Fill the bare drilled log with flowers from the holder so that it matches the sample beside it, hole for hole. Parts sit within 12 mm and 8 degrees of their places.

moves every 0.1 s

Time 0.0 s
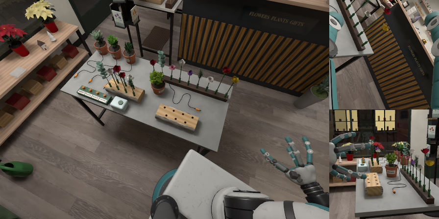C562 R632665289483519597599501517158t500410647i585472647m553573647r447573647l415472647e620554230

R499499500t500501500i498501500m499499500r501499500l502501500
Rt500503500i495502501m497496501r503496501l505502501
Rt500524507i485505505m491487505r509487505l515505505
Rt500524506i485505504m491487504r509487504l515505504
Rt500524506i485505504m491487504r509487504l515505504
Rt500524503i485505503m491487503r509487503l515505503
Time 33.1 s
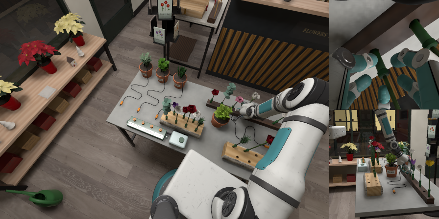C562 R640728371522582552533443576040t500471647i527491646m516523647r484523647l474492646e602584301

hold
hold
hold
Ri494502501l506502501
Ri491503498l509503498
Ri490503497l510503497
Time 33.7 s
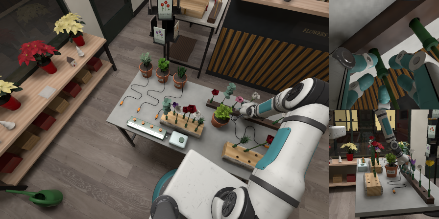C562 R640728372523582552533443575040t500471647i521493646m516523647r484523647l479494646e602584301

Ri489504495l512504495
Ri490503496l511503496
Ri491503497l510503496
Ri491503496l510503495
Ri490502495l511503494
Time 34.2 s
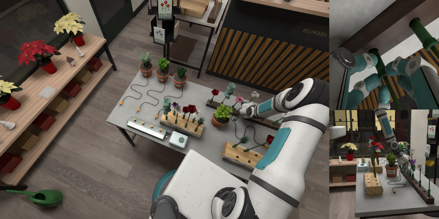C562 R640728372523582552533443575040t500472647i514497644m516523647r484523647l488497643e602584301

Rl510502494
R500499499l510501495
Rl509500495
hold
R500498499
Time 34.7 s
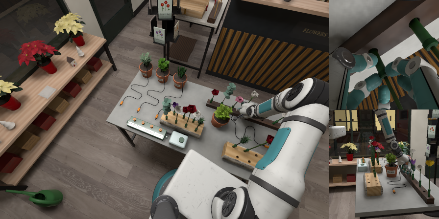C562 R640728372523582552533443575040t500472647i514497644m516523647r484523647l489497643e602584301

R500491498
R500481498
R500472498
R500467495500499500500
R500466488501498501500
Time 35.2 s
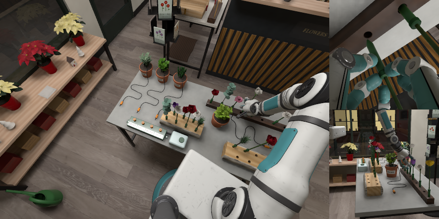C562 R640715371522582553532443576040t500472647i513497643m516523647r484523647l489497643e600576298

R499467479501497501500
R498468469501495501500
R500470461501493501500
R512478456501493501500
R524486454501495500500
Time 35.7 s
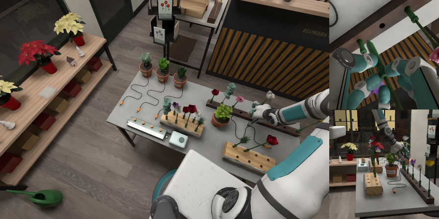C562 R643701352516581556525442577040t500472647i513497643m516523647r484523647l489497643e602560284

R532493455501496500500
R534496456501497501500
R530498453501497501500
R523498450
R510497447
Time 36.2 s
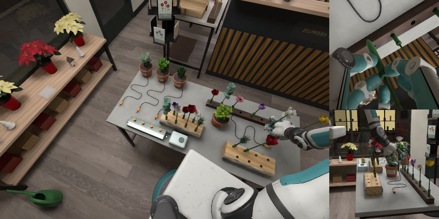C562 R658699327512580558522441577040t500472647i513497643m516523647r484523647l489497643e612557269

R497497446501501500500
R486499447501502501500
R480501449
R475506452500502500500
R473511456501502500500
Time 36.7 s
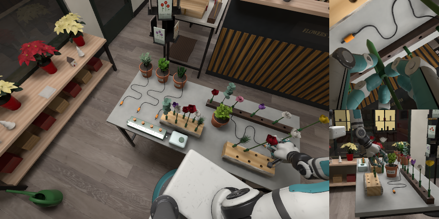C562 R649701301514579559524439576040t500472647i513497643m516523647r484523647l489497643e615553255

R476517465501501501500
R480521474500501501500
R486521484
R492517491
R497509496
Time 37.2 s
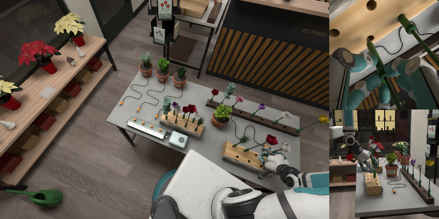C562 R641711290513579559526439575040t500472647i513497643m516523647r484523647l489497643e622559250

R499503498
hold
hold
R498499504501500500500
R498500508502500499500
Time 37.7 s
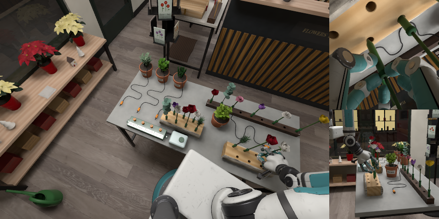C562 R641711292514579560526439575040t500472647i513497643m516523647r484523647l489497643e623560251

R502504509
R505508509
R504511505
R501513501
R499514499
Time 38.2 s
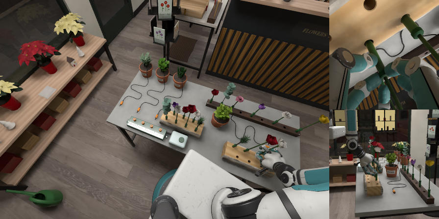C562 R642717295514578561525438574040t500472647i513497643m516523647r484523647l489497643e626565254

R498514498
R498512498
R499509498
R499505499
hold
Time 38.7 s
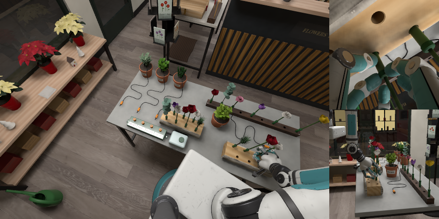C562 R642722294514578561525438574040t500472647i513497643m516523647r484523647l489497643e630571255

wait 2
Ri493501497l506500497
Ri498500499l502500499
R499498498i501500500l499500500
R499497497t500499500m501501500r499501500
R497493493t500498500l499500500
R496488488i501500500m501502500r499502500
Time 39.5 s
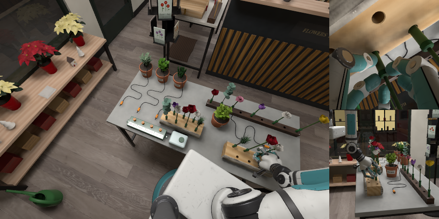C562 R642721293514578561525438574042t500471647i515497644m517523647r483523647l487497643e629570254

R494482482i501499500m501501500r499501500l499499500
R494478478t500501500i505498501m499500500r501500500l495498501
R498479474t500502500i509496502m499499500r501499500l490496502
R507483474499501500500i510496502l489496503
R523488480497502500500l491496503
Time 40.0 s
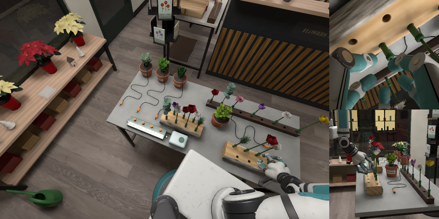C562 R641711281515579560526438574042t500471647i522494645m517523647r483523647l480494645e625560243

R537493489496502500500l494497502
R543499506497502500500i502499501
R543504522498501500500
R538508534498500499500
R533508540
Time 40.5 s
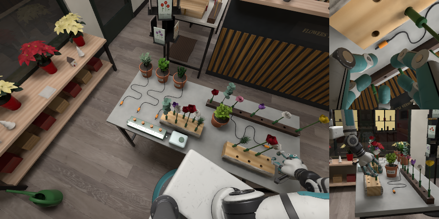C562 R662712287516582556527442577041t500472647i526492647m516523647r484523647l474491647e626562246

R527508544500500499500
R524508546501500499500
R522508546502500498500
R522508546503500498500
R521508546505499497500
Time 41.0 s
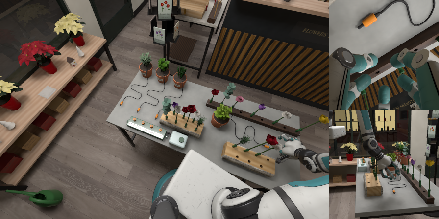C562 R676717311517580557526440576041t500472647i526492647m516523647r484523647l474491647e628573261

R520507546507499497500
R518507543509500496500
R516506539510500496500
R513505531508500497500
R510505524506500497500
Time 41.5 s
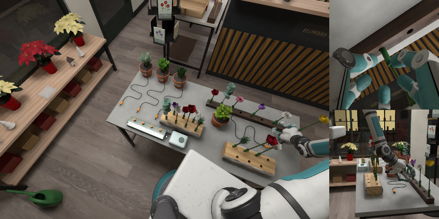C562 R686720334521570568522429567041t500472647i526492647m516523647r484523647l474491647e631586270

R507507521504500498500
R506509521
R507510521
R506511520
R505509517
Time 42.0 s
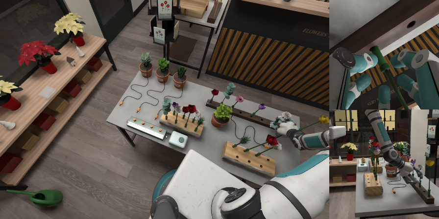C562 R690726346522568570521426565041t500472647i526492647m516523647r484523647l474491647e631596275

R504506513
R502502508
hold
R499499499
hold
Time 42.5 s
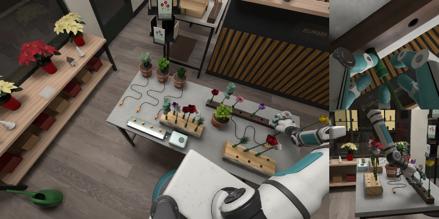C562 R691728350522568570520426564041t500472647i526492647m516523647r484523647l474491647e631599277

hold
hold
hold
hold
hold
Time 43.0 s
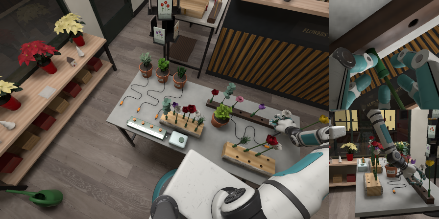C562 R691728350522568570520426564041t500472647i526492647m516523647r484523647l474491647e631599277

hold
R500499501498499500500
R500500502496499501500
R500500503495500501500
R500499502495500501500
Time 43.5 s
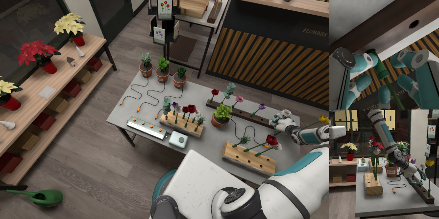C562 R691728350521571567521430568041t500472647i526492647m516523647r484523647l474491647e630599278

R500499501
hold
hold
hold
Ri494502501l506502501
Ri490503497l510503497
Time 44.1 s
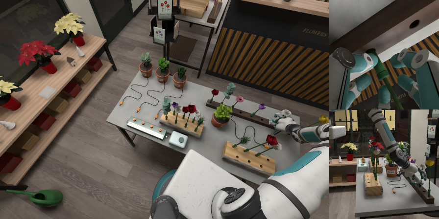C562 R692728351520573565521432570041t500472647i526492647m516523647r484523647l474491647e630599278

Ri489503497l511504497
Ri488504495l512504495
Ri490503495l511504495
Ri490503495l510503495
Ri489503495l511503494
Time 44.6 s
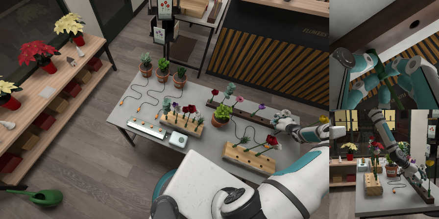C562 R692729351520573565521432570041t500472647i514496643m516523647r484523647l486496644e630599278

Ri489502494l511503493
hold
hold
R500490499i491501495l511501494
R500481499
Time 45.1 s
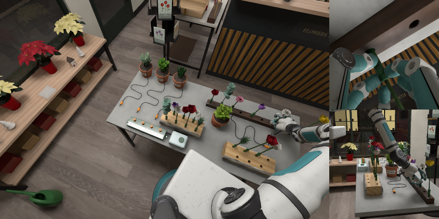C562 R692727351520573565521432570041t500472647i512497643m516523647r484523647l487498643e629598278

R499475498
R497475495
R494480485
R490486473
R486489462500499500500
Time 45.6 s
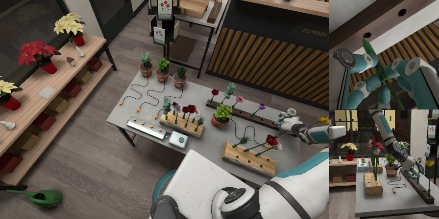C562 R690717344520573565521432570041t500472647i512498643m516523647r484523647l488498643e628586274

R483489454
R481490450501499501500
R480491449
R480492449501499500500
R480492449501498500500
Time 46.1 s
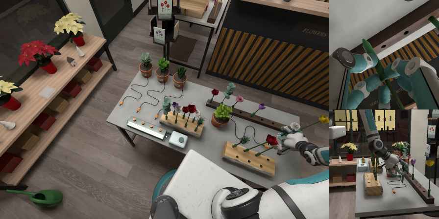C562 R680712319519572567520431569041t500472647i512498643m516523647r484523647l488498643e629574261

R479493449501498500500
R478495449502499500500
R475496451503499501500
R471498453503499501500
R467498455503497500500
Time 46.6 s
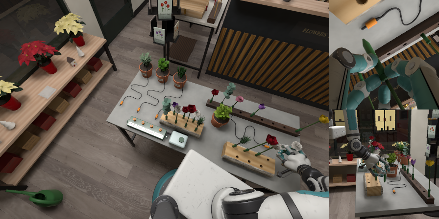C562 R667709293517569570519428567041t500472647i512498643m516523647r484523647l488498643e630568244

R464498458502494500500
R462497461502492501500
R460497466501489501500
R457498479501485500500
R455499493501482500500
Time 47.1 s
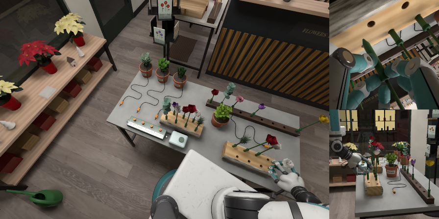C562 R646708274505567574508426567041t500472647i512497643m516523647r484523647l488498643e629565229

R456499507501481501500
R459500515500481501500
R461501520500481501500
R464501522500481501500
R468501520501483501500
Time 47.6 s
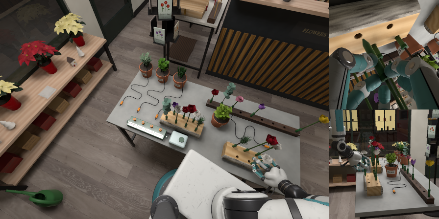C562 R624709282478566572485425565041t500472647i512497643m516523647r484523647l488498643e629566236

R473502517501486500500
R480504512500490500500
R486506508500493500500
R492504504
hold
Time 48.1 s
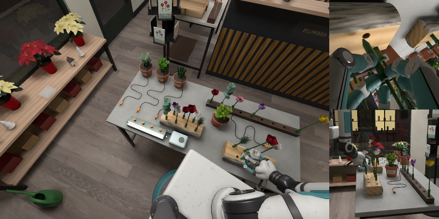C562 R614711288466566567475425561041t500472647i512498643m516523647r484523647l488498643e630568244

hold
hold
R496502502
R493505505
R494508510
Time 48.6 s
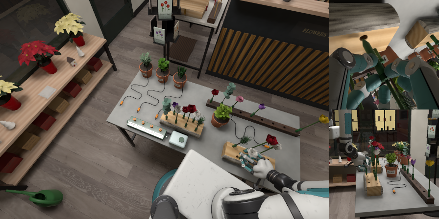C562 R612713289466566567475425561041t500472647i512497643m516523647r484523647l488498643e631569246

R497509513
R499511509
R500513503
R500514498
R501514497
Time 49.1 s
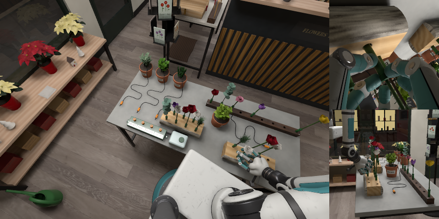C562 R612720292466566567475425561041t500472647i512498643m516523647r484523647l488498643e634576250

R500512497
R500509497
R500505498
hold
hold
hold
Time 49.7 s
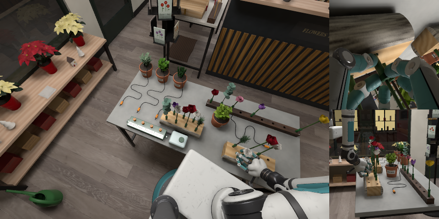C562 R613723292466566567475425561041t500472647i513498643m516523647r484523647l488498643e636580250

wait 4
Ri495500498l505500497
Ri499500500l501500500
Rt500499500i501500500m500501500r500501500l499500500
Rm501501500r499501500
R499500500t500498500i501499499m501502500r499502500l499499499
Rm501501500r499501500
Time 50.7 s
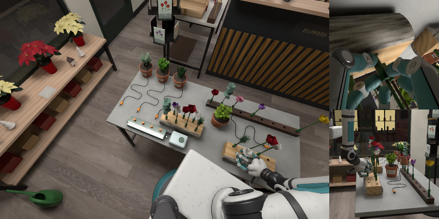C562 R613723292466566567475425561043t500471647i514498643m517524647r483524647l486498643e636580250

R499499498t500499500i501499500
R502495492t500501500m499499500r501499500
R506490485
R511485477i501499501l499499501
R515481473500502500500i507497502m500499500r500499500l492497503
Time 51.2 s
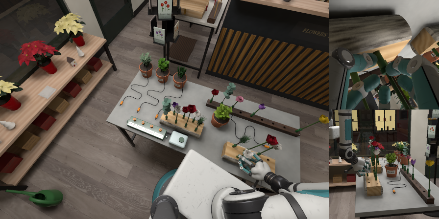C562 R615720286467566568475425561042t500471647i515497643m517524647r483524647l486497642e635577243

R521475475499508500500t500501500i510496503m500499500r500499500l489496503
R526470481497514499500i510496503l490496503
R528468485496517499500l493497502
R529468488496518499500
R529469490496519499500i502499500
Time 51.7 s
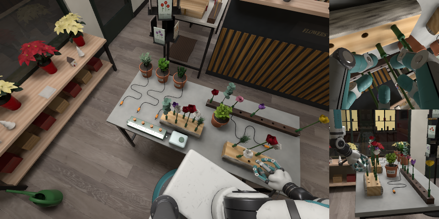C562 R630705276485570570490428569041t500472647i526492646m517523647r483523647l474492646e625560232

R528469492496519499500i501499500
R527468493496519500500
R527467495497519500500
R526466500497519500500
R526464505498518500500
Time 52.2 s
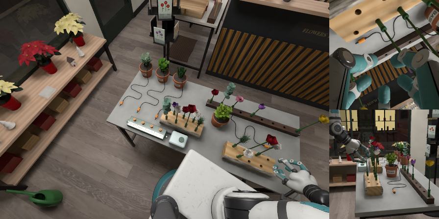C562 R646687273510574566516433573041t500472647i526491646m517523647r483523647l474492646e609544232

R522462515500517499500
R518460525501516499500
R510464536502512499500
R503469544503508498500
R497474549502505499500
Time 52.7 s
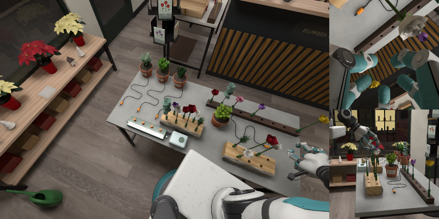C562 R655668288527573563532432566041t500472647i526491646m517523647r483523647l474492646e590533239

R494478551
R492482552499501500500
R491486552498501500500
R487491553498500501500
R483496551498499501500
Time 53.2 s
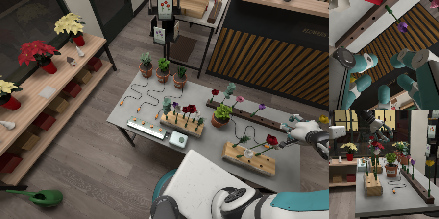C562 R650660317529575560535434566041t500472647i526491646m517523647r483523647l474492646e580531247

R478505545498498501500
R473512538
R472518527500498500500
R472519519500498500500
R472518516
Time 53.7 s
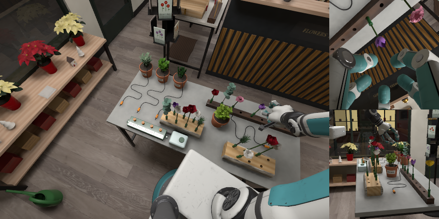C562 R636667335526577559533436569041t500472647i526491646m517523647r483523647l474492646e581534258

R471517518
R470515520500501500500
R469514521499502500500
R469511522499502500500
R469510523499502501500
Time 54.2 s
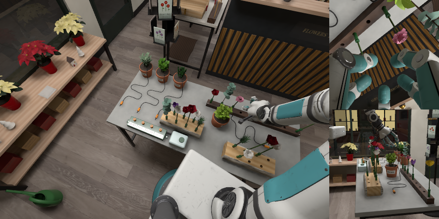C562 R620675347527577557534437569041t500472647i526491646m517523647r483523647l474492646e578537269

R470509524499503501500
R470509524499504501500
R471508523499504501500
R472507522499503501500
R472508523499503501500
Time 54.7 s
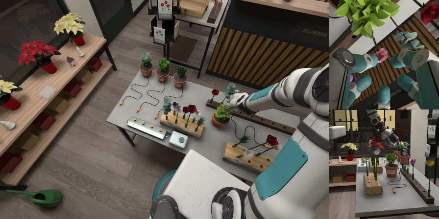C562 R604680360530579553539439569041t500472647i526491646m517523647r483523647l474492646e571542279

R472508523500504501500
R470509524500506501500
R468511525500507500500
R465516526501509500500
R464520526502512499500
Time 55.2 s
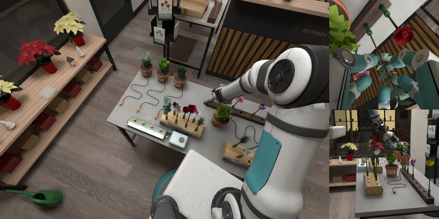C562 R587687374535579549547439564041t500472647i526491646m517523647r483523647l474492646e561550291

R466523523503516498500
R470524517504518496500
R478525510504518495500
R485525506505517495500
R491527506505516495500
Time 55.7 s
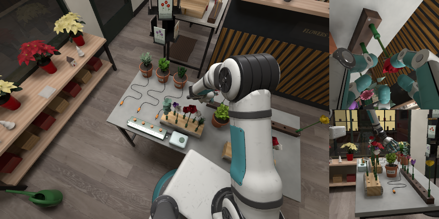C562 R574701383555573540559432543041t500472647i526491646m517523647r483523647l474492646e547567305

R497529507504514495500
R507532509502511495500
R515533511502508497500
R521530511501504499500
R522524510501501500500
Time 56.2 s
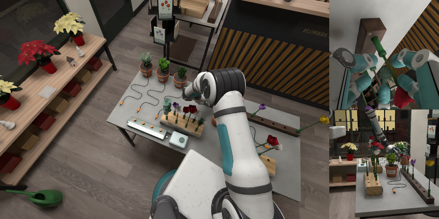C562 R579718388567568531561426529041t500472647i526491646m517523647r483523647l474492646e545588315

R520520508
R518517507
R515514506
R512511504
R507506501
